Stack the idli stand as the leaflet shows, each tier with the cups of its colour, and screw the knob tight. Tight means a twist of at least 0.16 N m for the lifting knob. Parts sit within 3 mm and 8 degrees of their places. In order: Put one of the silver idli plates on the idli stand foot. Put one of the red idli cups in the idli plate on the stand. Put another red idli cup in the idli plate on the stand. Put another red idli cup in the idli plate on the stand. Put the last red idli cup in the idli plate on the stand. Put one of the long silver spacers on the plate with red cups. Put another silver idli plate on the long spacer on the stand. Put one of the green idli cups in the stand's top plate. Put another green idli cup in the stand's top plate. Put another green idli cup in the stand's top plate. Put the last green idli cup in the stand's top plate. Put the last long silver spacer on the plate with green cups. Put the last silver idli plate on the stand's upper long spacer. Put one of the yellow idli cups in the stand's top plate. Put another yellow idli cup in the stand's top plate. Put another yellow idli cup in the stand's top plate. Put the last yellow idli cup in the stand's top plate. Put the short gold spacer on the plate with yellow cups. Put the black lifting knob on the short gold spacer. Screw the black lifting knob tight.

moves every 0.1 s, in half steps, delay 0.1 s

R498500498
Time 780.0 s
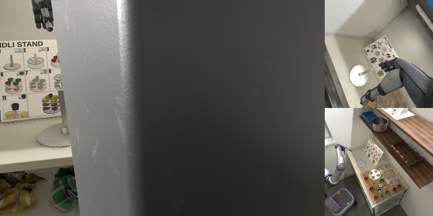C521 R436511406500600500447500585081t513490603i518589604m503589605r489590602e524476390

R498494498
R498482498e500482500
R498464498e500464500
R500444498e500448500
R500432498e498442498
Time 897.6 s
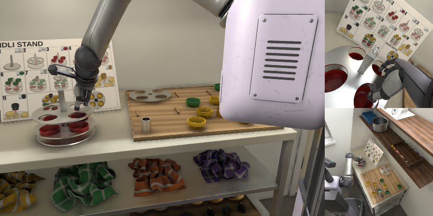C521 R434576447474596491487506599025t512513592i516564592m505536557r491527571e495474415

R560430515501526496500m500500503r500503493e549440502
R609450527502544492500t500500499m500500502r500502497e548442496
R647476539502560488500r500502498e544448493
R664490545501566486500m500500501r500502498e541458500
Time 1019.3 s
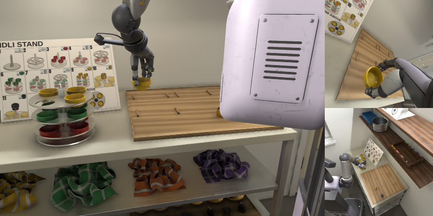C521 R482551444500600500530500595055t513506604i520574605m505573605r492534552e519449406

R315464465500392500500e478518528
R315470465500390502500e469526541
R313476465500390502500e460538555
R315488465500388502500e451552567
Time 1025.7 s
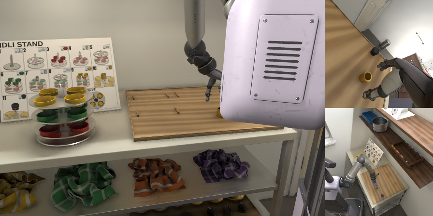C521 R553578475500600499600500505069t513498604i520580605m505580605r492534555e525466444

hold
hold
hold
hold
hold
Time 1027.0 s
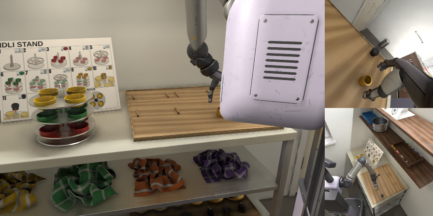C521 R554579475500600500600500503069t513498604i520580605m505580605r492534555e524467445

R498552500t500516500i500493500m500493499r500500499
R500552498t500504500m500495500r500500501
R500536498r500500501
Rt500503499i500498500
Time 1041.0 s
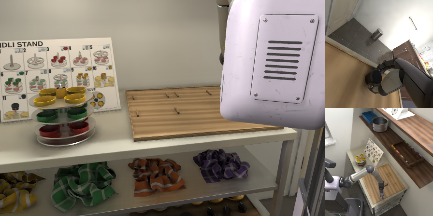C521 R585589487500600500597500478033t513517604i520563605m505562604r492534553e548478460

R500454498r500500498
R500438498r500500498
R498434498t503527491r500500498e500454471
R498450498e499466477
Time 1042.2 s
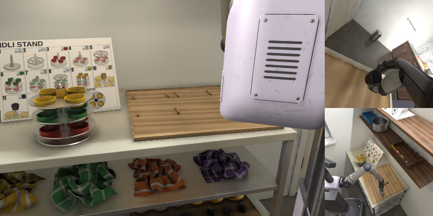C521 R585576487500600500597500478032t512517604i520562605m504561605r492536547e548469454

R501428496
R500440498
R500462498
hold
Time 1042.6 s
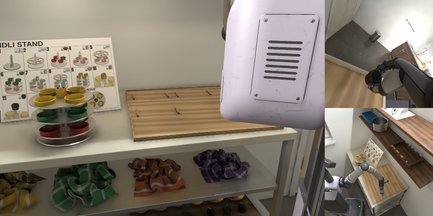C521 R586566487500600500597500478032t512517604i520562605m504561605r492536547e549462449

hold
hold
B501501500
B508505500
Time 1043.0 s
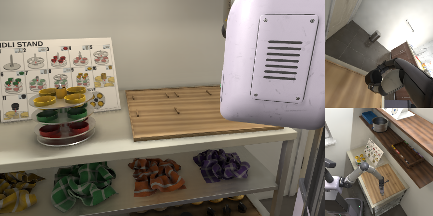C521 R586565487500600500597500478032t512517604i520562605m504561605r492536547e550461448

B520513499
B534522498
B543528498
Rt502527491 B547530499
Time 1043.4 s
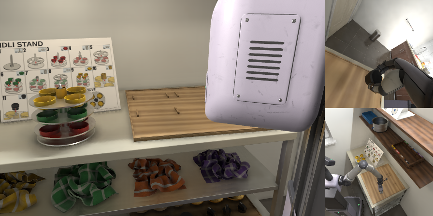C521 R576565484500600500597500477032t512517604i520562605m504561605r492536547e541461445

B544529499
B536524498
B523515499
hold
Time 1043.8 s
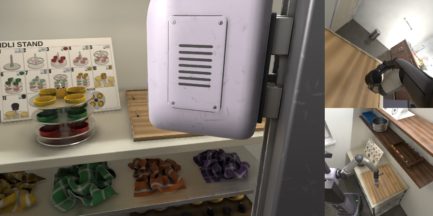C521 R555564479500600500597500477032t512517604i520562605m504561605r492536547e521461440

hold
hold
R500498498
hold
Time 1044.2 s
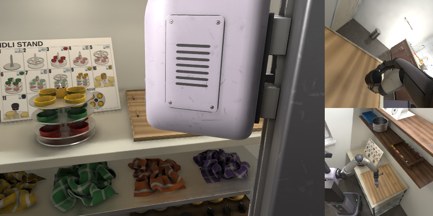C521 R556565479500600500597500477032t512517604i520562605m504561605r492536547e519461439

hold
hold
hold
R466476489500492500500e466484479
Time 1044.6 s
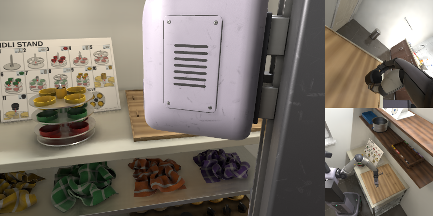C521 R555565479500600500597500477032t512517604i520562605m504561605r492536547e519461439

R425454478500484500500e444464454
R378440466500474500500e429452430
R351442459500468500500e433452419
R336450453500464500500e438458416
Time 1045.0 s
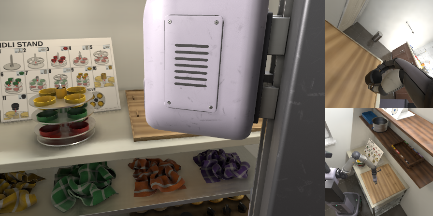C521 R543558476500600500599500486032t512517604i520562605m504561605r492536547e512456433

R330456452500462500500e443466419
R328462452500462500500e450472424
R326464451498462500500e464480435
R324468451498462500500
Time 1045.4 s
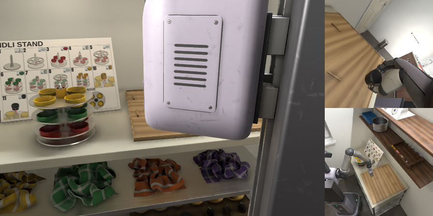C521 R516551469500600501600500507032t512517604i520562605m504561605r492536547e502450420

R324468451498462502500
R322470451500460502500
R322472451500460502500e452506463
R320476450500460502500e445514468
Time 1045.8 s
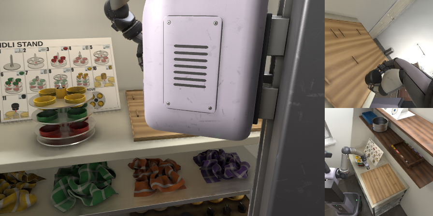C521 R488547461501600500596499528032t512518604i520562605m504561605r492536547e496449411

R320480450500460502500e450520485
R320482450498462502500e454528507
R320486450498462502500e452536523
R320490450500462502500e442546523
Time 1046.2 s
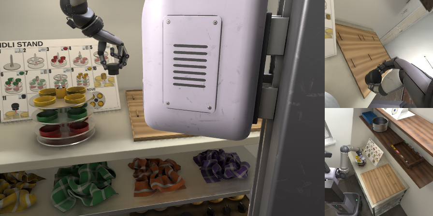C521 R460544453501600500587499548032t512518604i520562605m504561605r492536547e488452408

R324498451500462502500e430556510
R343512457500466502500e425562497
R371524463500472502500
R417522477500482502500
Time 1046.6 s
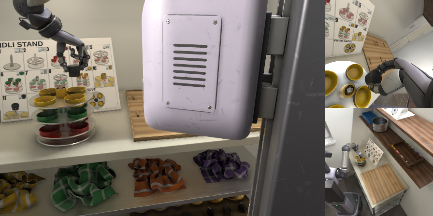C521 R433544446501600500576499565032t512518604i520562605m504561605r492536547e477460410

R458512487
hold
hold
R500498498500498502500
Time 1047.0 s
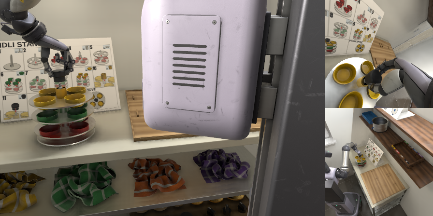C521 R425547444501600500572500569032t512518604i520562605m504561605r492536547e471466409

hold
hold
hold
hold
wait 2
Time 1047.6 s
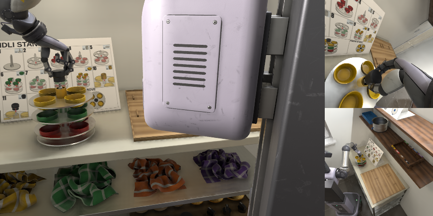C521 R425547444500600500572500570032t512518604i520562605m504561605r492536547e471465409

R502498498
R504498499
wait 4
R499500496502500500500
R499504494504500501500
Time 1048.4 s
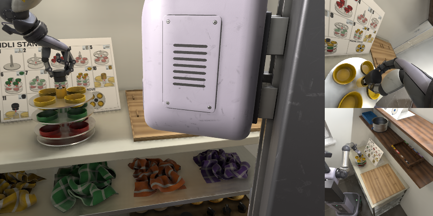C521 R425547444500600500572500570032t512518604i520562605m504561605r492536547e471465409

hold
hold
hold
hold
